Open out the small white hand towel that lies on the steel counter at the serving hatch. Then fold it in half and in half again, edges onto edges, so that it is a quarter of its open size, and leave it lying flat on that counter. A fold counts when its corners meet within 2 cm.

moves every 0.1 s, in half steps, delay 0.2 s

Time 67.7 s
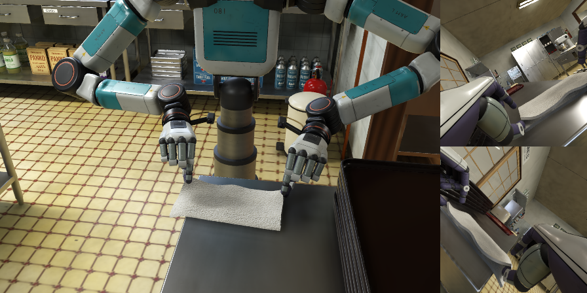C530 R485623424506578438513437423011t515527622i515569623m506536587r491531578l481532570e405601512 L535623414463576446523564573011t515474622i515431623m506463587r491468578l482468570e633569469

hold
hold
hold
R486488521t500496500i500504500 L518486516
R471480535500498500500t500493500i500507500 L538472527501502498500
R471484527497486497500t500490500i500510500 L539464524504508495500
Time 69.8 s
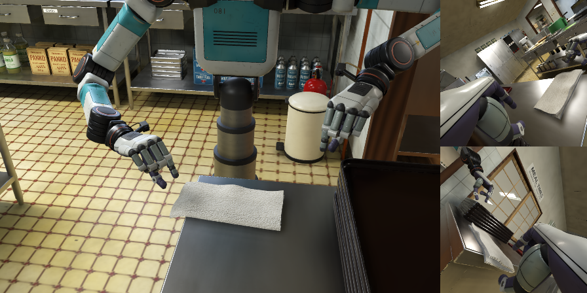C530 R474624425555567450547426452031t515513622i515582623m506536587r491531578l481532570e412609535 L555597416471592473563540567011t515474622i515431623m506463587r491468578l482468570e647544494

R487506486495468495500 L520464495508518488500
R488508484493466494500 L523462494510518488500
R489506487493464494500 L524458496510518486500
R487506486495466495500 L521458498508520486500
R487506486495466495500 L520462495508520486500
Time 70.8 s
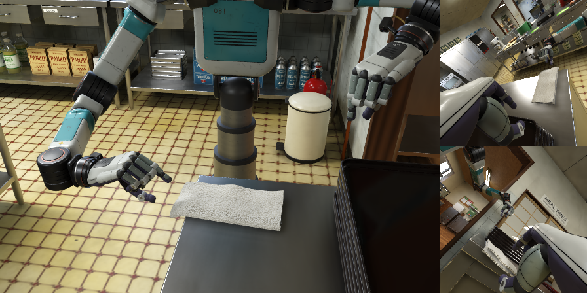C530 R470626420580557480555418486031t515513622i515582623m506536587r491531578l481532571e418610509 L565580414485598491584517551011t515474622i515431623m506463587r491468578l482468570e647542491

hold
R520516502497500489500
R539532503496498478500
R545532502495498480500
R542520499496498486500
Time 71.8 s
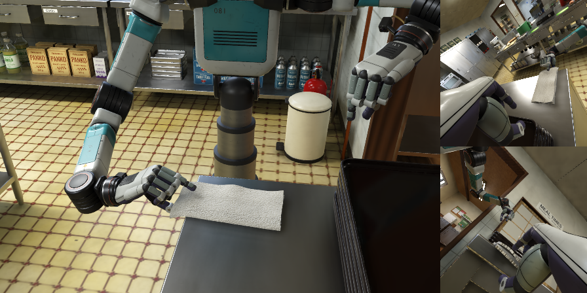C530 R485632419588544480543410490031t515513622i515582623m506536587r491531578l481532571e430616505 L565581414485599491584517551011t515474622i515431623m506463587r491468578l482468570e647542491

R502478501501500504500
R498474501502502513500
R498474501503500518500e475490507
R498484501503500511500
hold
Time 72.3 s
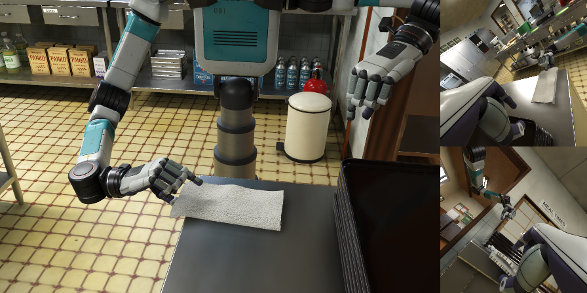C530 R486626419583552480551415489031t515513622i515582623m506536587r491531578l481532571e426615506 L565581414485598491584517551011t515474622i515431623m506463587r491468578l482468570e647542491

hold
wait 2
Rt501506500i506496500
Rt502521500i506493501
Rt503526499i506490500
Rt503524498i503491500
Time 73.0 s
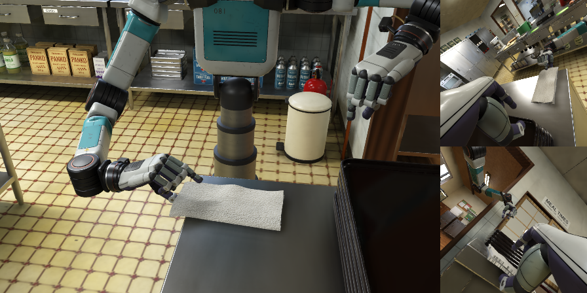C530 R486626418583553480551415488016t516525622i521577624m506536587r491531578l481532571e425615506 L565581414485599491584517551011t515474622i515431623m506463587r491468578l482468570e647542491

Rt502513499i501488499 L499498502
hold
Rt500502500i499490499
R502498501i499489498
Ri499488497
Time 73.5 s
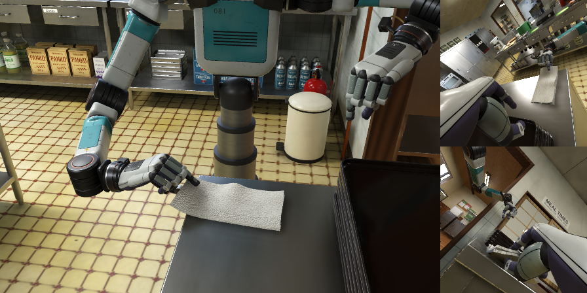C530 R486626419583553480551415488000t519542622i522563623m506536587r491531578l481532571e425615507 L565581414485598491584517551011t515474622i515431623m506463587r491468578l482468570e647542491

hold
hold
R498500501
R499498502501500502500
R509486498504500516500
R518474495506500529500
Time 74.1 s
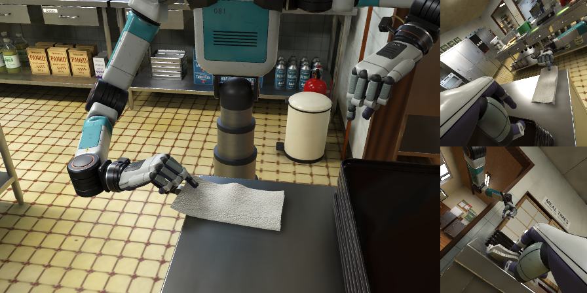C530 R486626419583553481551415488000t518539622i522558622m506536587r491531578l481532571e425615507 L565581414485598491584517551011t515474622i515431623m506463587r491468578l482468570e647542491

R524468496507500533500
R524468496507500533500
R524470494509500534500
R527472493509500534500
R533474493507500533500
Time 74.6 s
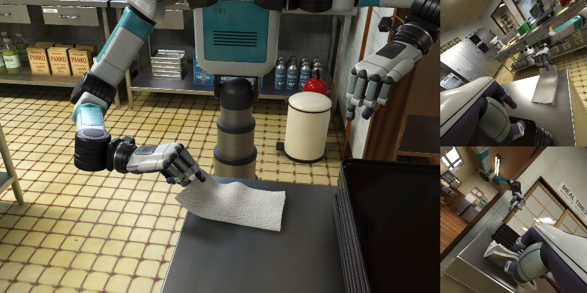C530 R491620418565575485573433483000t518539623i522558622m506536587r491531578l481532571e415605500 L565581414485598491584517551011t515474622i515431623m506463587r491468578l482468570e647542491

R540474493507500533500
R544478492507500533500
R548480493507500533500 L501498502
R549484489509500534500
R547486489509500534500
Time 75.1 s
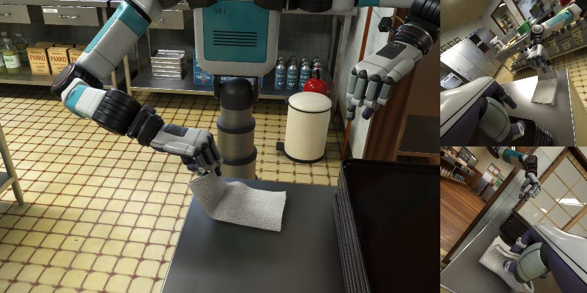C530 R502614415534594492591465479000t518538623i522557622m506536587r491531578l481532571e415595484 L566580415485598491584517551011t515474622i515431623m506463587r491468578l482468570e647542491

R549492489507500533500
R551496490507500533500
R551502488507500533500
R551508488507500535500
R553512490507500535500
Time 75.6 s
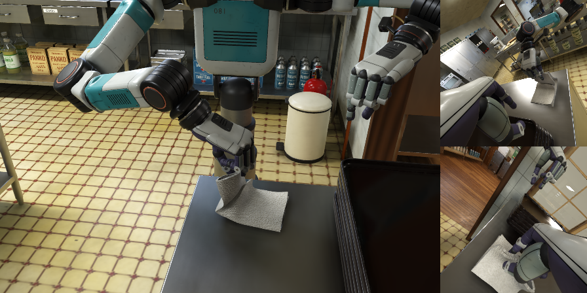C530 R513612412505600499597495478000t518537623i522556621m506536587r491531578l481532571e429586464 L565581414485599491584517551011t515474622i515431623m506463587r491468578l482468570e647542491

R550512491508500531500
R531506494505500518500
R509500498500500506500
L498498501
R499498504
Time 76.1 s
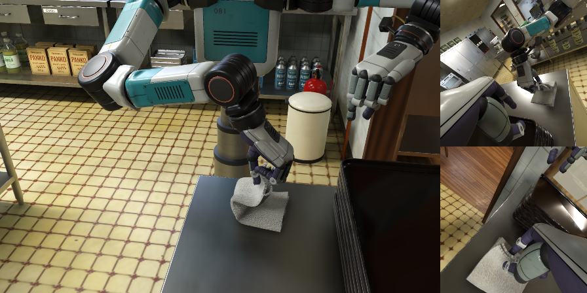C530 R523615410479598505595521478000t518537623i522556621m506536587r491531578l481532571e443580454 L565581414485599491584517551011t515474622i515431623m506463587r491468578l482468570e647542491

hold
L500500500
hold
hold
hold
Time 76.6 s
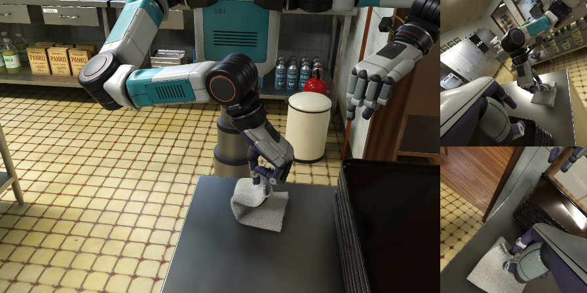C530 R523615410480598505595521478000t518537623i522556621m506536587r491531578l481532571e443580454 L565581414485598491584517551011t515474622i515431623m506463587r491468578l482468570e647542491

hold
R511502497503504511500
R524504494506506523500
R531504492507506527500
R529506492507506527500 L502498501
R527510493506504523500
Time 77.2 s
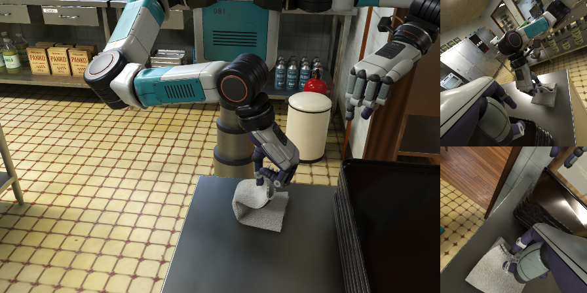C530 R527616409467594509591534476000t518537623i522556621m506536587r491531578l481532571e453576450 L565581414485599491584517551011t515474622i515431623m506463587r491468578l482468570e647542491

R527514491505502520500e558476487 L498500499
R527516491503500518500e551468488 L499500502
R524516495502500515500e547468489
R514510496502500509500e529478494
Re509494498
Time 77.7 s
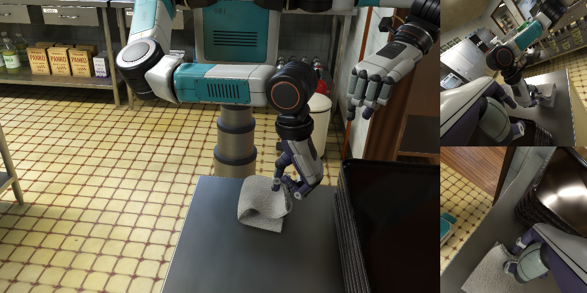C530 R533619407451586514583551476000t517537623i522556621m506536587r491531578l481532571e469568446 L565581414485598491584517551011t515474622i515431623m506463587r491468578l482468570e647542491

hold
hold
hold
hold
R499506502 L500498500
R499510502e496496499
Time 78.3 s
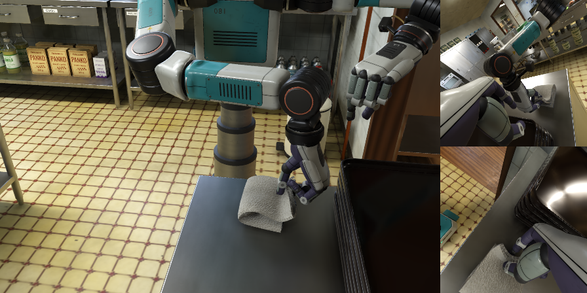C530 R534620406449585515581553476000t517537623i522556621m506536587r491531578l481532571e470568446 L565581414485598491584517551011t515474622i515431623m506463587r491468578l482468570e647542491

R499508502e496492499
hold
L499500502
hold
hold
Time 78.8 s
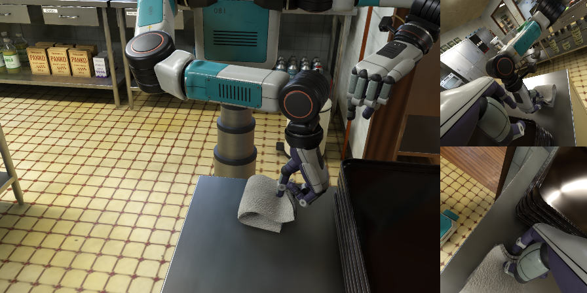C530 R534622407449585515581553477000t517537623i522556621m506536587r491531578l481532571e470567446 L565581414485598491584517551011t515474622i515431623m506463587r491468578l482468570e647542491

hold
R502498501t497497499i493506501
R504498499t496493498i491510501e503490497
R506498500t497488498i490515501e504484495
R504498499t499489499i496511501e503486497
R504498499t500494500i499505500 L499498502
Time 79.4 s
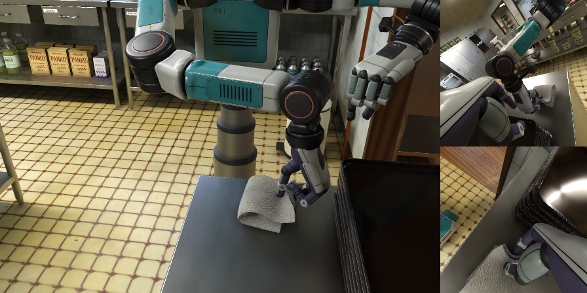C530 R535622406449585515581553476002t515533622i515563622m506536587r491531578l481532571e470565445 L565581414485599491584517551011t515474622i515431623m506463587r491468578l482468570e647542491

R504500499t501498501i501500500
R506502500t501500501
R506500500
R504498501
hold
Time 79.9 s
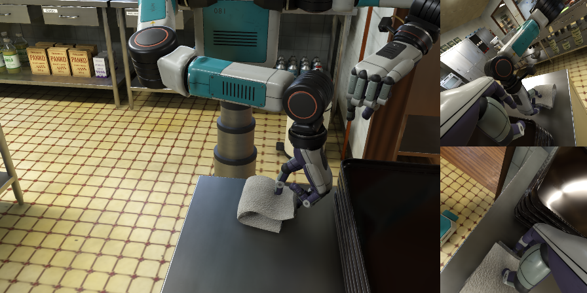C530 R536622406449585515581553477014t515524622i515570623m506536587r491531578l481532571e472564445 L565581414485598491584517551011t515474622i515431623m506463587r491468578l482468570e647542491

hold
R498502501499500496500t500499500i499501500
R498504501496500491500t500495500i499505500
R498504501497500489500t500492500i499508500
R498504501497500489500t500493500i500507500
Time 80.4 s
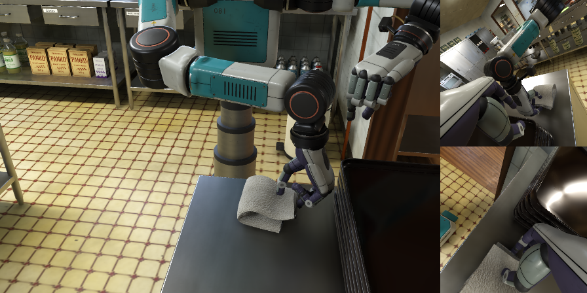C530 R537622406451586514583551476015t515524622i515571623m506536587r491531578l481532571e470565445 L565581414485598491584517551011t515474622i515431623m506463587r491468578l482468570e647542491

R499504502497500489500
R499504502497500489500
R499504502497500489500
R498504501496500491500
R500502500498500493500
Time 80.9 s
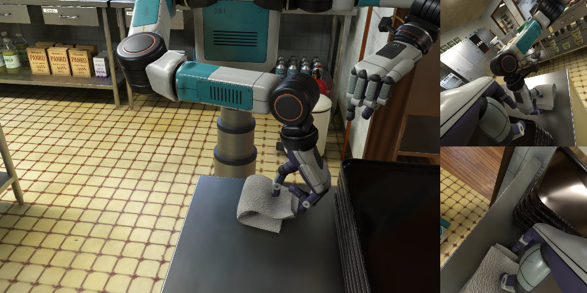C530 R537624406461591511588541475026t515517622i515578623m506536587r491531578l481532571e463568446 L565581414485598491584517551011t515474622i515431623m506463587r491468578l482468570e647542491

R500502500
hold
hold
hold
Rt501500499
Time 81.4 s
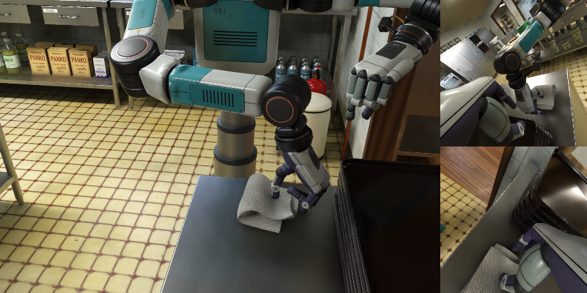C530 R537624406464593510589537474027t515516622i515578623m506536587r491531578l481532571e462569446 L565581414485598491584517551011t515474622i515431623m506463587r491468578l482468570e647542491

hold
R500500500
hold
L501498502
hold
hold
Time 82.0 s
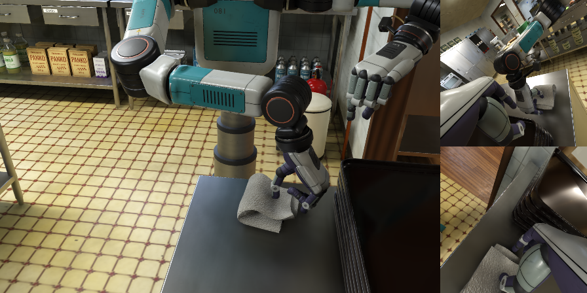C530 R537624406464593510589537475027t516516621i515578623m506536587r491531578l481532571e462569446 L566580415485598491584517551011t515474622i515431623m506463587r491468578l482468570e647542491

Rt499500501
hold
R496496499 L498500499
R494494500
R495494503
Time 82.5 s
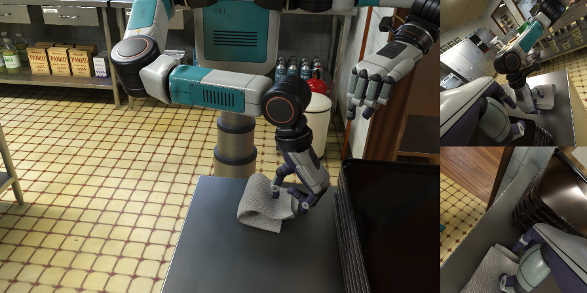C530 R537624406464593510589537474027t515516622i515578623m506536587r491531578l481532571e462569446 L565581414485598491584517551011t515474622i515431623m506463587r491468578l482468570e647542491

R495496503
R495496503
R493496502
R493496502
R493498502
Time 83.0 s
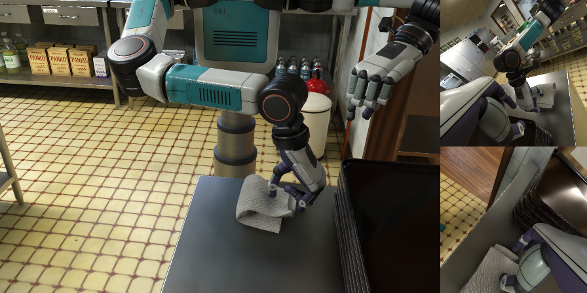C530 R535623407464593510589537474027t515516622i515578623m506536587r491531578l481532571e460569446 L565581414485598491584517551011t515474622i515431623m506463587r491468578l482468570e647542491

R495498503
Rt500502499
Rt501510498i501492500m500499497r500500497l501500498
Rt502518496i502484499m500498496r500499496l502499496
Rt500501500i500500499m500500501r500501500l501500501
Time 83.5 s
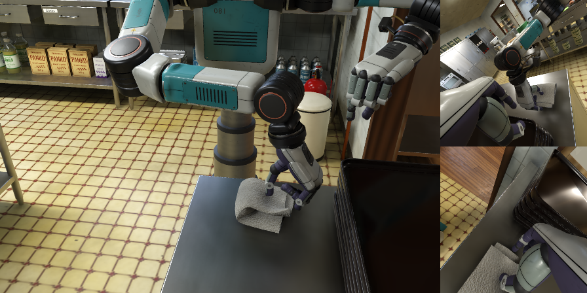C530 R534623407464593510589537474023t515519622i515577623m506536586r491531578l482532570e459569446 L565581414485598491584517551011t515474622i515431623m506463587r491468578l482468570e647542491

Rt499491502i499508500m500501502r500500501
Rt499488502l500501502
Rl500501501
hold
hold
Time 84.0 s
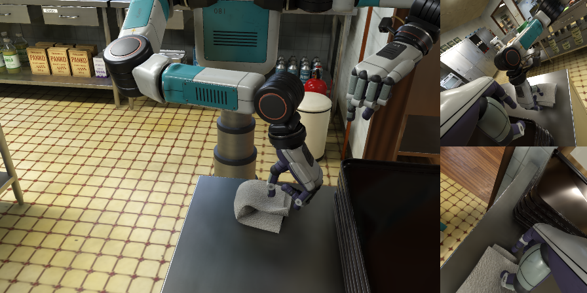C530 R534623407464593510589537474025t515517622i515578623m506536587r491531578l482532570e458569447 L565581414485599491584517551011t515474622i515431623m506463587r491468578l482468570e647542491

R502488499501500498500
R506470500499500496500
R499460502495500488500
R486458504494500477500
R475456507494500471500
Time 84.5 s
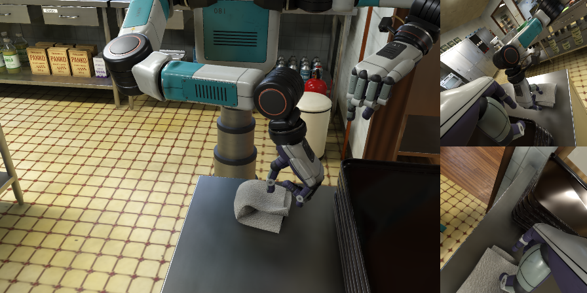C530 R535619407467594510590534474027t515516622i515579623m506536587r491531578l482532570e456568446 L565581414485598491584517551011t515474622i515431623m506463587r491468578l482468570e647542491

R473456509492500471500
R473456509492500471500
R473456509492500471500
R479470507493500479500
R491488502498500491500
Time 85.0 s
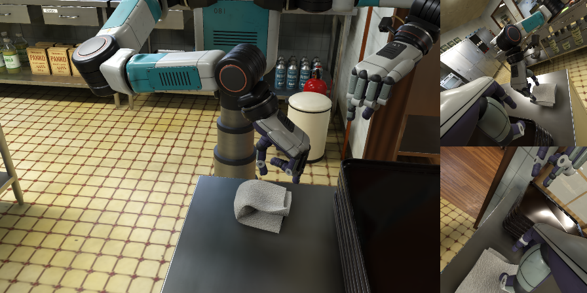C530 R529607408493600502596507473027t515516622i515579623m506536587r491531578l482532570e437571452 L565581414485598491584517551011t515474622i515431623m506463587r491468578l482468570e647542491

hold
R502502501
hold
hold
R491518479500492500500
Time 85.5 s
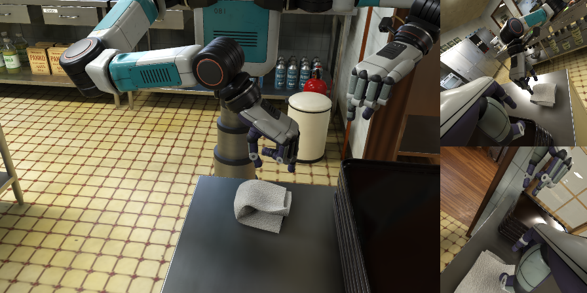C530 R528604409500600500596500473027t515516622i515579623m506536587r491531578l482532570e435572454 L565581414485598491584517551011t515474622i515431623m506463587r491468578l482468570e647542491

R484536460500484500500
R482542460500484500500
R485538466499486502500
R491532479499492504500
R494526490501496504500
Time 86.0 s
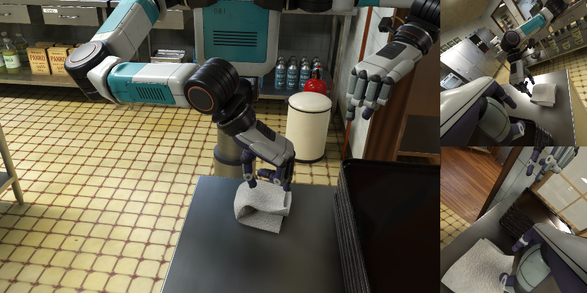C530 R524613400500600500599500484027t515516622i515579623m506536587r491531578l482532570e439574453 L565581414485599491584517551011t515474622i515431623m506463587r491468578l482468570e647542491

R495520496501500504500
R495516496499504504500 L499498502
R493514494499506502500
R490512491499508502500
R490510493499510502500
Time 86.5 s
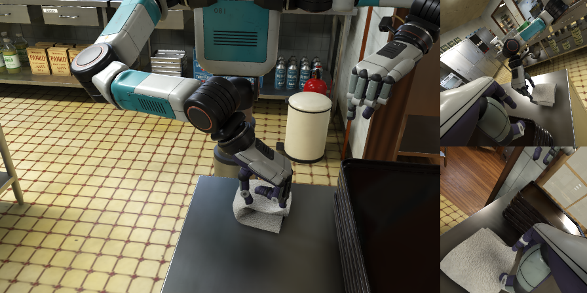C530 R522619398496600501598504482027t515516622i515579623m506536587r491531578l482532570e440576453 L565581414485598491584517551011t515474622i515431623m506463587r491468578l482468570e647542491

R491510493500510500500
R493510494500508500500
R493510494499508502500
hold
hold
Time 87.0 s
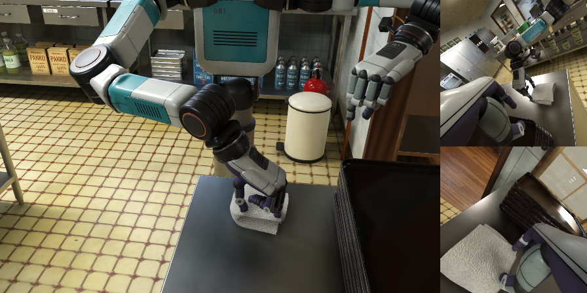C530 R520622396495600501597505475027t515516622i515579623m506536587r491531578l482532570e439577454 L565581414485598491584517551011t515474622i515431623m506463587r491468578l482468570e647542491

R500500500500500500500
hold
Rt499499500
hold
R499492502501500498500
R499472502499500496500
R491454502498500493500
R477446508497500489500
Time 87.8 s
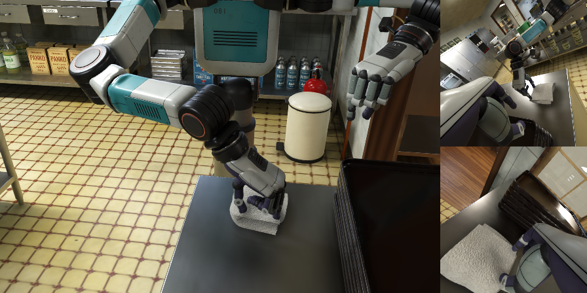C530 R520618396497600501597503474027t515516622i515579623m506536587r491531578l482532570e438576454 L565581414485598491584517551011t515474622i515431623m506463587r491468578l482468570e647542491

R458446517497500482500
R433446524495498480500
R418446531494498477500t501500500
R414448532494498477500
R415450530494498477500
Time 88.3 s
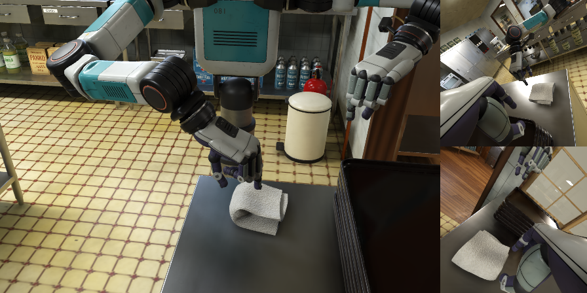C530 R504603402515599496596484475027t515516622i515579623m506536587r491531578l482532570e421575463 L565581415485598491584517551011t515474622i515431623m506463587r491468578l482468570e647542491

R417448530496498476500
R430456526497498481500
R463476512
R491494504501500498500
L500500500
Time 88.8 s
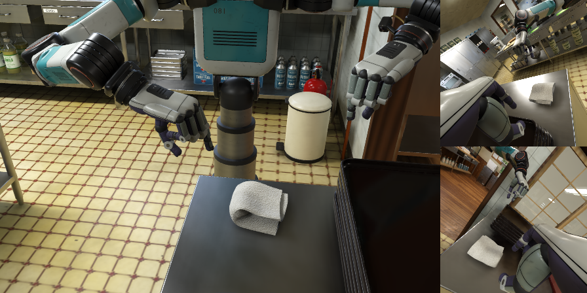C530 R488593408530595492592469477027t515516622i515579623m506536587r491531578l482532570e405575477 L565581414485599491584517551011t515474622i515431623m506463587r491468578l482468570e647542491

hold
L485506494503500497500
R500500500 L456524479508498488500
L431540466512496480500e461510395
L420544461514496479500e446504383
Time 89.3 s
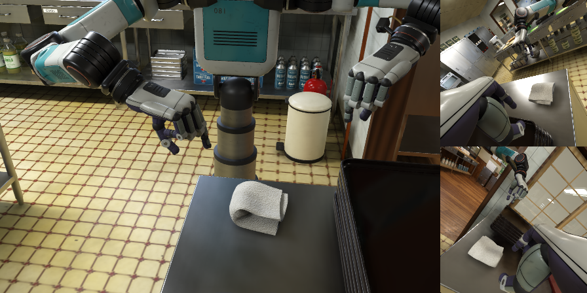C530 R488593408530595492592469477027t515516622i515579623m506536587r491531578l482532570e405575477 L559585411491600495585510552011t515474622i515431623m506463587r491468578l482468570e645543484

L422542461512496479500
L423544464512496479500
L421544463512496479500
L421544463512496479500
L426546467512496479500
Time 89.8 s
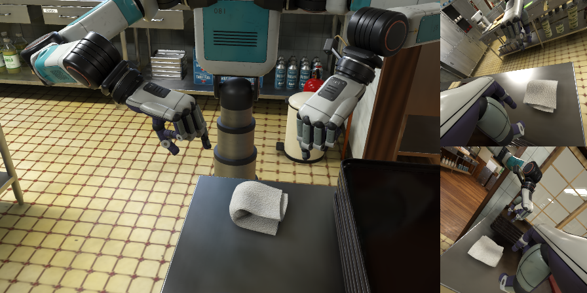C530 R488593408530595492592469477027t515516622i515579623m506536587r491531578l482532570e405575477 L540596402510599507583487555011t515474622i515431623m506463587r491468578l482468570e626545453

L439550474512496480500
L453554482511498484500e426510452
R500500500 L465558486508498486500
R498500499 L472556488508498486500
L477552491508498488500
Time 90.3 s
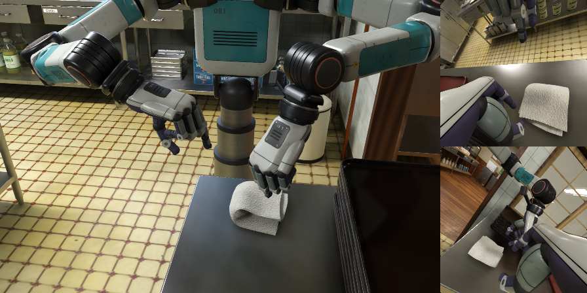C530 R488593408530595493592469477027t515516622i515579623m506536587r491531578l482532570e405575477 L525611395527594519577467555011t515474622i515431623m506463587r491468578l482468570e603548437

L485544496504500493500
L494534500501500496500
L500524500
L500520500
L502518501
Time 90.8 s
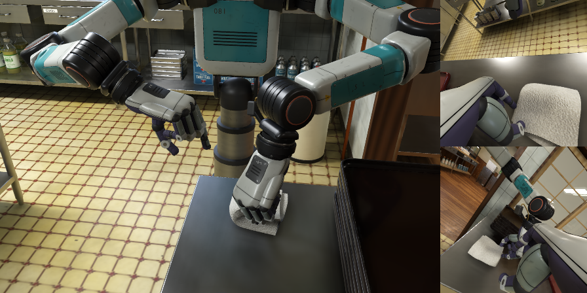C530 R488593408530595493592469477027t515516622i515579623m506536587r491531578l482532570e405575477 L522622394534591524574459554011t515474622i515431623m506463587r491468578l482468570e595553433

hold
hold
L499498502t501495499i501502500
Lt501488497i501510499m500502496r500501496l501501498
Lt500490500i501511498l501501497
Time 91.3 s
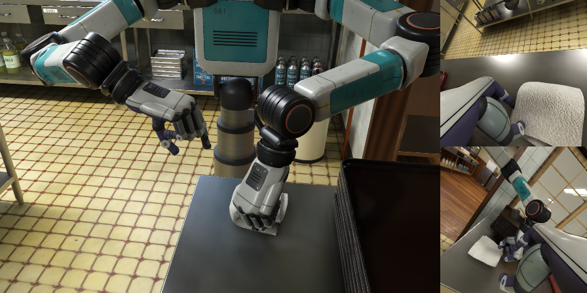C530 R488593407530595493592469477027t515516622i515579623m506536587r491531578l482532570e405575477 L522624394533591523574459554008t515471621i516433623m506463587r491468578l482468570e595555433

R499498502 Lt500491501i501508498
L500500500
R502500499
L502500501
hold
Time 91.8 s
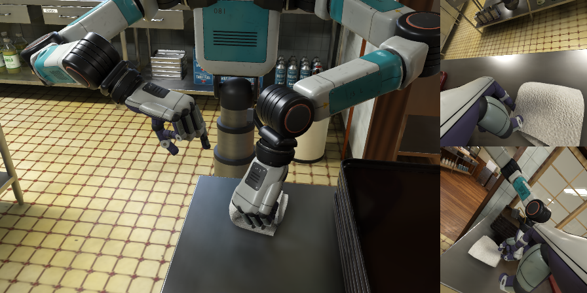C530 R488593408530595493592469477027t515516622i515579623m506536587r491531578l482532570e405575477 L522624394533591524574459554000t515463622i516440621m506465583r492469575l482469567e595555433

R500498500
hold
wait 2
L499498498t499510499i498492501m500499503r500499503l500499502
L498496493t499516499i498487502
L498494493t499521499i498483502m500499503l500499502
